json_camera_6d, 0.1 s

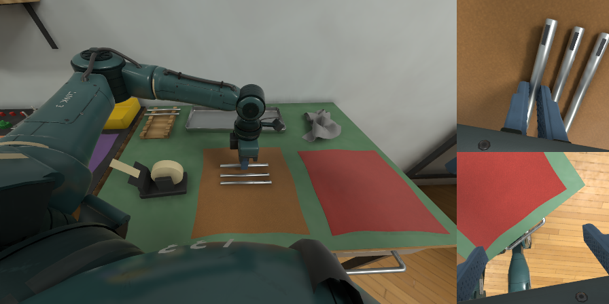R 442 41 260, 0 71 71, 91 30 -30, 110. L 49 36 508, 0 70 72, 3 72 -70, 11. Base. Head 25 45. Camera 1234, 0 -71 -71
{"right": {"position": [0.442, 0.041, 0.260], "rotation": [0.422, -0.643, 0.640, 0.907, 0.298, -0.298], "gripper": 0.110}, "left": {"position": [0.049, 0.036, 0.508], "rotation": [1.000, -0.020, 0.021, 0.029, 0.718, -0.695], "gripper": 0.011}, "base": [0.000, 0.000, 0.000], "head": [0.436, 0.787]}

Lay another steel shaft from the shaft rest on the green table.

{"right": {"position": [0.443, 0.041, 0.260], "rotation": [0.422, -0.643, 0.640, 0.907, 0.299, -0.298], "gripper": 0.110}, "left": {"position": [0.049, 0.042, 0.513], "rotation": [1.000, -0.020, 0.021, 0.028, 0.713, -0.700], "gripper": 0.000}, "base": [0.000, 0.000, 0.000], "head": [0.433, 0.787]}
